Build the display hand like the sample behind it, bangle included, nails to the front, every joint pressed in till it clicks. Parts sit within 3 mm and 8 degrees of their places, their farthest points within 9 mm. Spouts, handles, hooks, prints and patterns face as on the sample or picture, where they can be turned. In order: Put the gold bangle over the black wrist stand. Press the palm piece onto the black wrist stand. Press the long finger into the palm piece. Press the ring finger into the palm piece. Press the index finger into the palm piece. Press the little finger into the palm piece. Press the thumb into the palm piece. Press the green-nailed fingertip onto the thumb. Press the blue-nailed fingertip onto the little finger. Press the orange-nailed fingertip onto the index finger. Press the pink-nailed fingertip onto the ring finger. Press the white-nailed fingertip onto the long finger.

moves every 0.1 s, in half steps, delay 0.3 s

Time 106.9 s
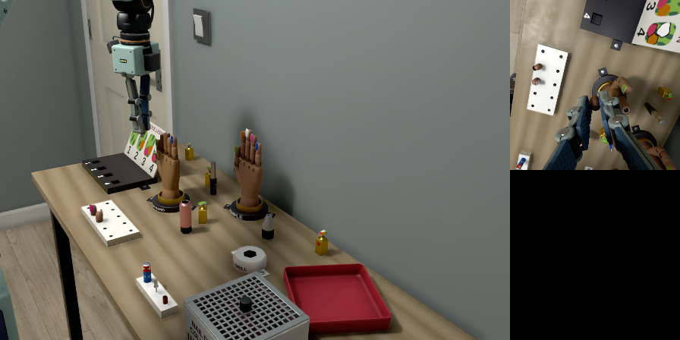C524 R439589521500600500546500589014e415495440

R530508514500522500500
R515518508501508499500
R504514504501502499500
hold
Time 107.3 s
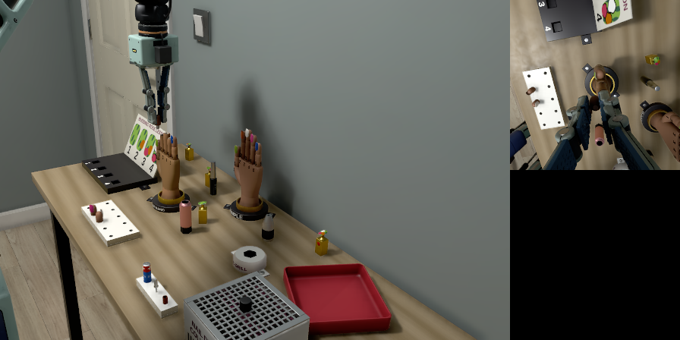C524 R448585526499600500579501562014e419501444

hold
hold
hold
R499504499
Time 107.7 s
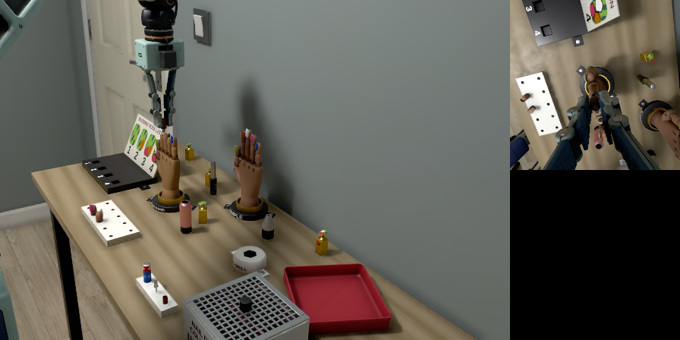C524 R450588527499600500581500559014e420503445

R497508497
R497508500
R499506501
R500506500
R501506499
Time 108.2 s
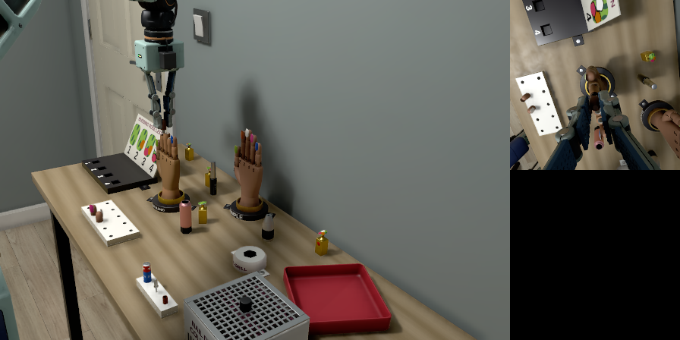C524 R450589526499600500581500559014e420503445

R501508499
R499510499
R499512499
R498510496
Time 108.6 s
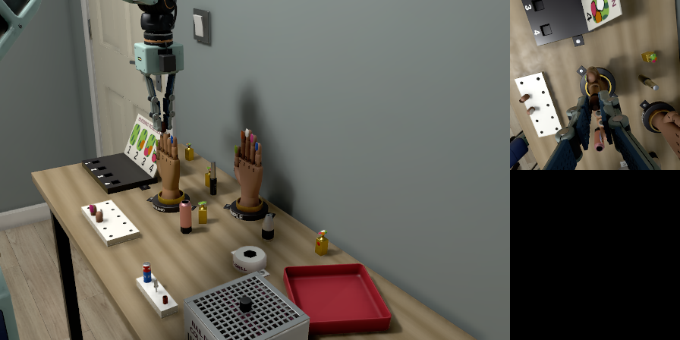C524 R450590526499600500581500559014e420503445

R498512496
R498514496
R498518496
R498524496
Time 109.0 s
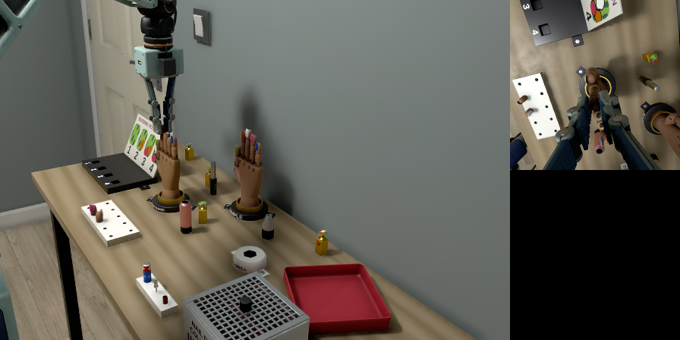C524 R450592526500600501581500559014e420503445

R498528496
R498534496
R500504503500500500500
hold
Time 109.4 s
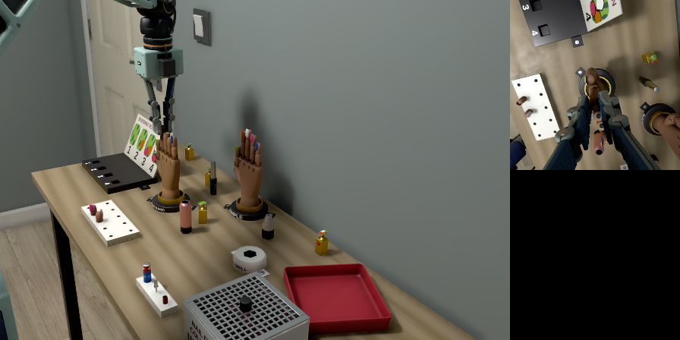C524 R450592526500600502581499559014e420503445

hold
hold
hold
hold
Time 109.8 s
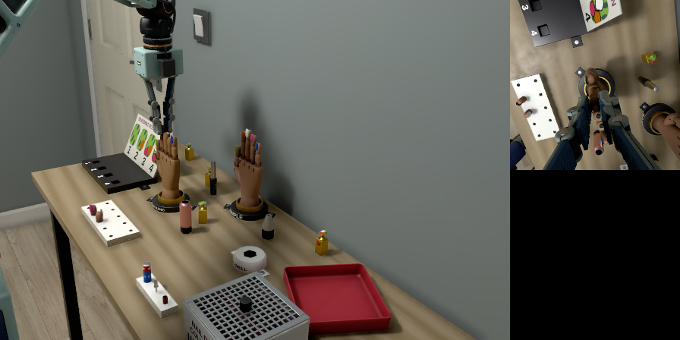C524 R450592526500600502581499559014e419502445

R500500500
hold
hold
hold
hold
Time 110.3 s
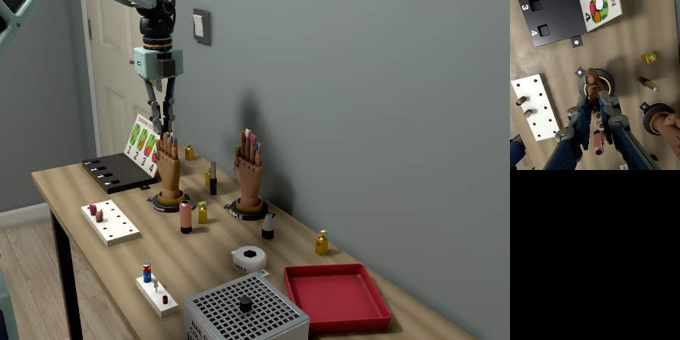C524 R450592526500600502581498559014e419502445

R500500500500500500516
hold
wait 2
R501494501
R501484501
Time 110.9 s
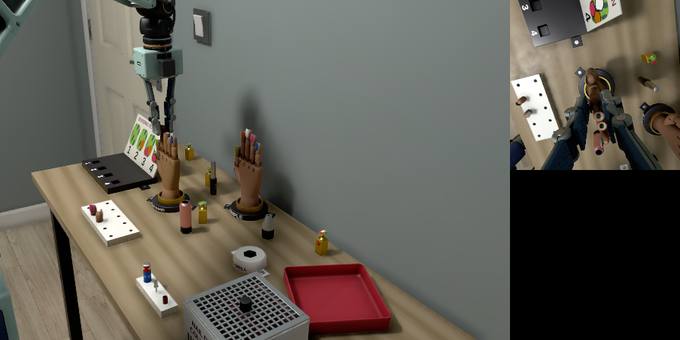C524 R450592526500600502581498559025e419502445

R499466499499500501500
R496446496
R485446489500496500493
R469466475500492500500
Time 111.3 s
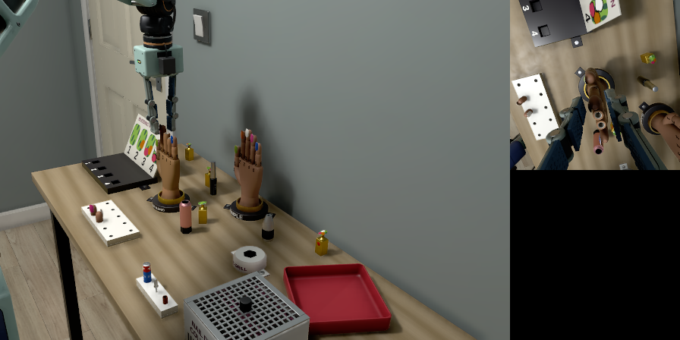C524 R450590527500600502581498559030e419502445

R453496463500486500500
R444522455499480499500
R441542452497474500500
R441550455499474501500
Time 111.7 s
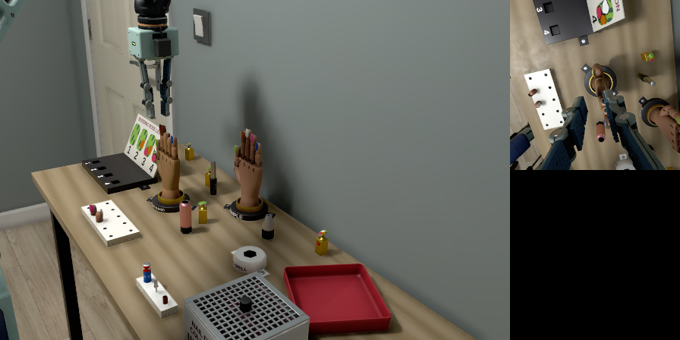C524 R446581524500600502579499561023e417496441

R445554456499474501500
R447556457497474500500
R447562457497472500500
R448562459499472501500
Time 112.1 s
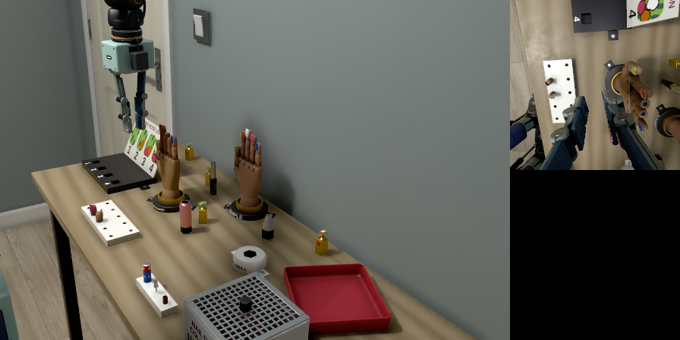C524 R434588514499600501567499574023e411487434

R453564460499474501500
R457570464500474500500
R463572469500478500500
R471570476500484500500
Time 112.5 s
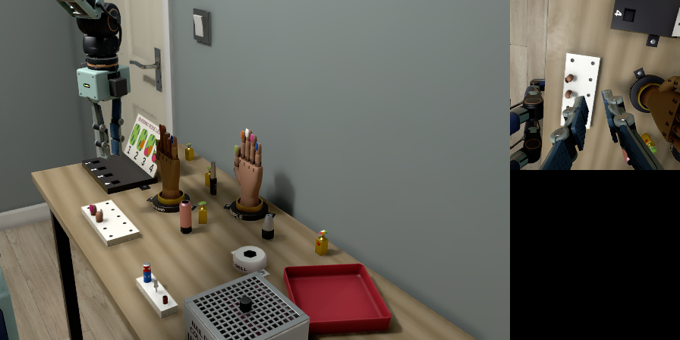C524 R422601504499600500550500586023e407484432

R481556485500492500500
R490540493
R497522497
R500508500499500501500
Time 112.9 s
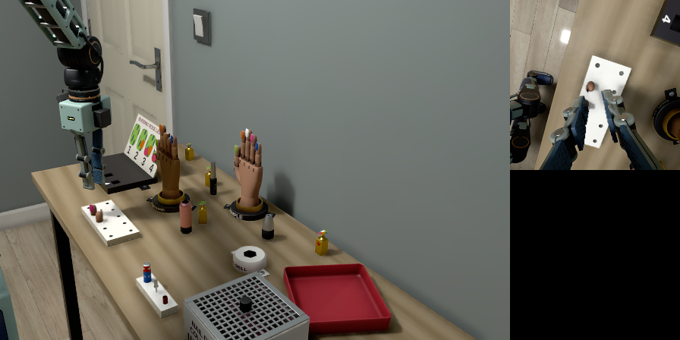C524 R414617498499600500535500593023e404487434

R500502500
hold
hold
R503506500
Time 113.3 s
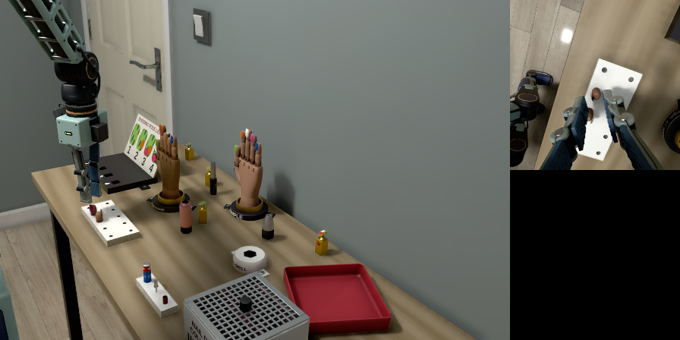C524 R413623497499600500534501594023e404490436

R503514500501498499500
R501522499
R501526499
R500526500
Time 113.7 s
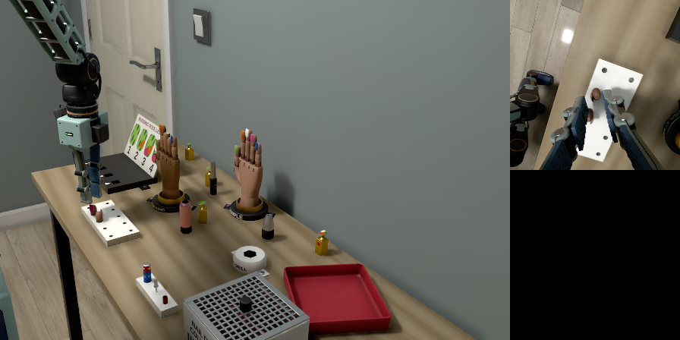C524 R413624497499600499534501594023e404490437

R500526500
R500518500
R500512500
R500506500
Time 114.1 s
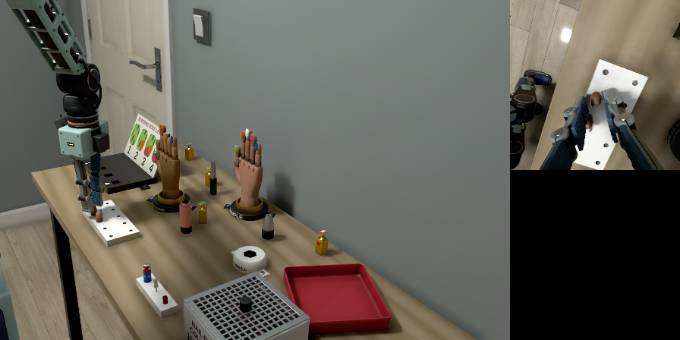C524 R413629496499600500533500594023e404493439

hold
R500500500
R500500500500500500477
hold
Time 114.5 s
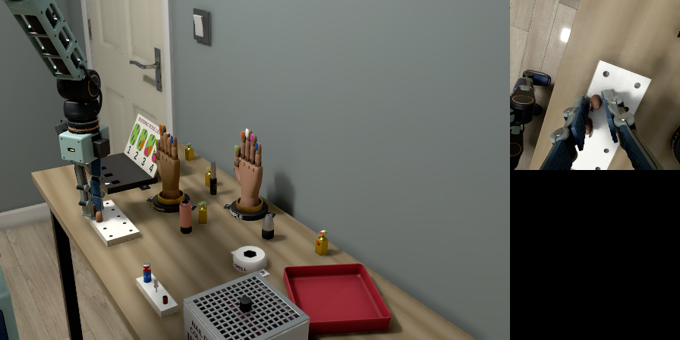C524 R413632496499600500533500594023e404495440

hold
R499500499
hold
hold
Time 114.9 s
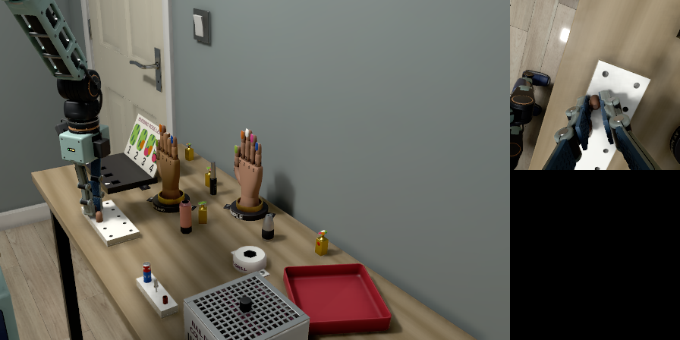C524 R413631497499600500533500594015e404495440

hold
hold
R499492499
R500480500
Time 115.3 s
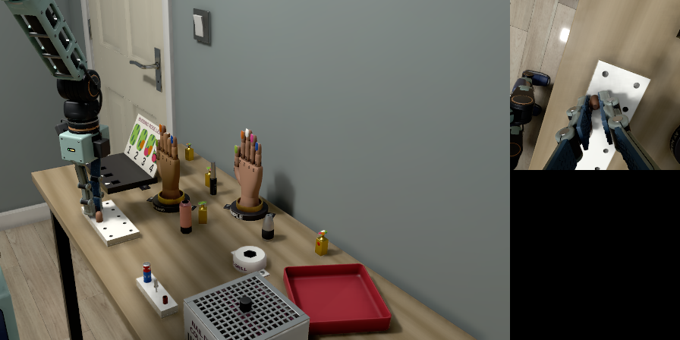C524 R413632497500600500533500594014e404495440

R506464503
R516450506500504500500
R533438517500512500500
R546432523500518500500
R551432527500522500500
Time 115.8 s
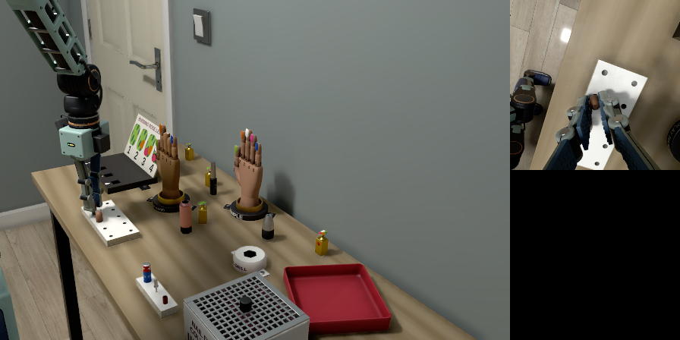C524 R413628497499600500533500594014e404492439

R551434527499524499500
R552434529499526499500
R554436527500528500500
R554438527500528500500
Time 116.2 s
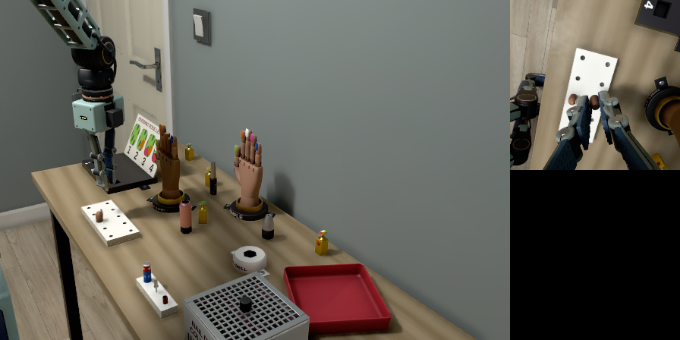C524 R422613501499600500544500590014e407488435

R555438528500526500500
R555442528500526500500
R557442530500526500500
R559446530500524500500
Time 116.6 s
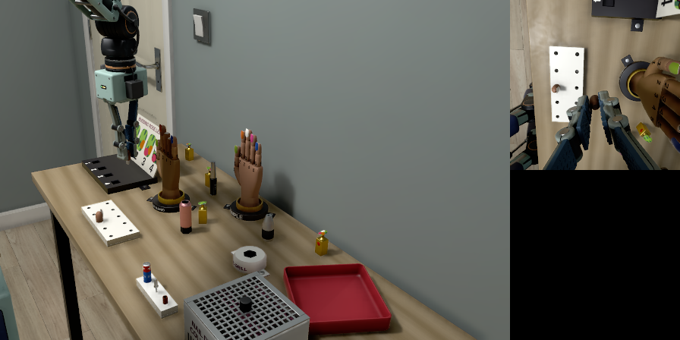C524 R434599507499600500562501578014e411487434

R559456530500522500500
R554480527500514500500
R541506521501508499500
R522520512
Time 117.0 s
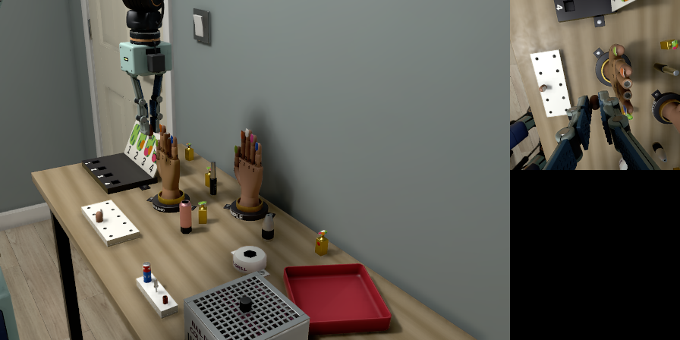C524 R447586514499600499576501565014e416490436

R509522505
R501516501500500500500
hold
hold
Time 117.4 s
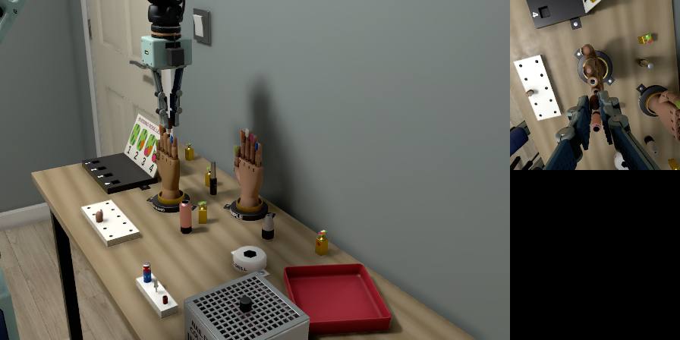C524 R456585518499600500581501559014e421495440

hold
hold
R499502499
R499504499
R499504501
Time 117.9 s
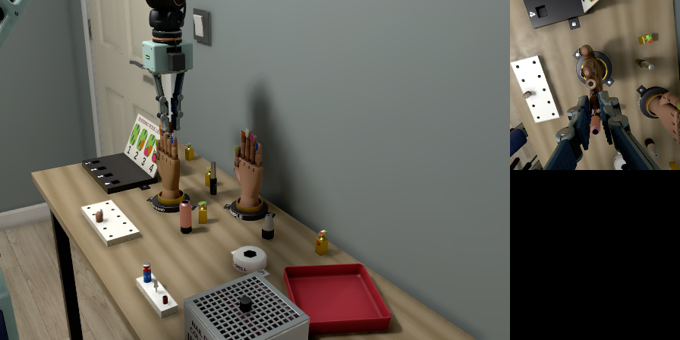C524 R456587518499600500581501559014e421496441

R499506501
R500506500
R500508497
R500510497
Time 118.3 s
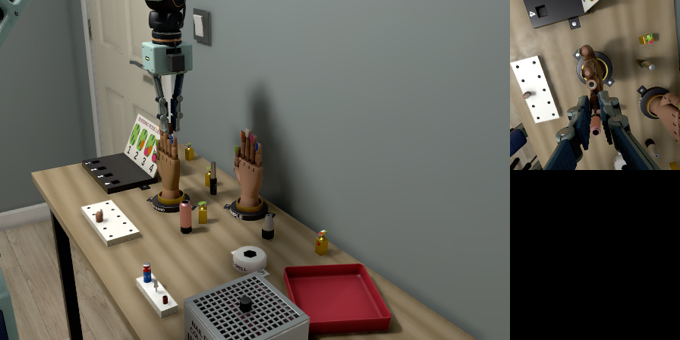C524 R456588518499600500581501559014e421496441

R499510499
R498516496
R498520496
R498520496
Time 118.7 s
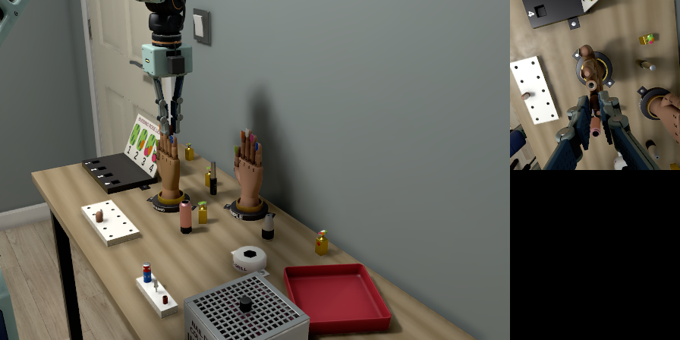C524 R456589518499600500581500559014e421496441

R498516496
R498520496
R498526496
R497528494
